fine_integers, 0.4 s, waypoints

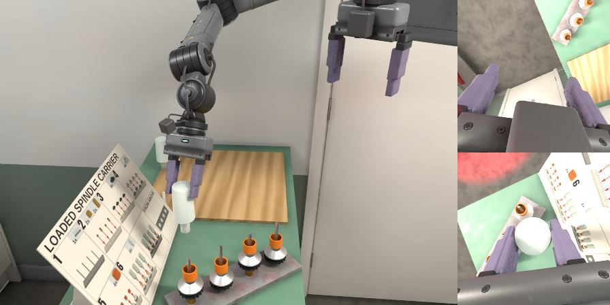R 563 -294 270, 45 21 -87, 41 -91 0, 45. L 392 -3 538, 0 0 -100, 0 -100 0, 94. Base. Camera 993 263 738, -63 -61 -47, -69 73 -1
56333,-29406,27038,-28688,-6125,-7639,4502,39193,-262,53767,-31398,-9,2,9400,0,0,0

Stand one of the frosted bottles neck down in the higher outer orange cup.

60739,-23299,27438,-28526,-6595,-7683,3336,39184,-246,53676,-31406,-7,11,9400,34,28,-1
